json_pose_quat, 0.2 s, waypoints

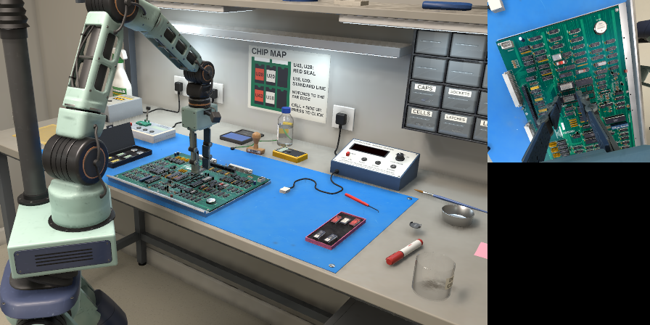R 371 290 60, 0 1 -100, -80 -60 -1, 36. Base. Camera 84 -1146 617, 26 90 -35, 96 -28 1
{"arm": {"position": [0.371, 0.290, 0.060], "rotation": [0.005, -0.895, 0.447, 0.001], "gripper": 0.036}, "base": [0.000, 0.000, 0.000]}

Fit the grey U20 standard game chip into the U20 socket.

{"arm": {"position": [0.371, 0.289, 0.057], "rotation": [0.010, -0.894, 0.449, -0.002], "gripper": 0.030}}
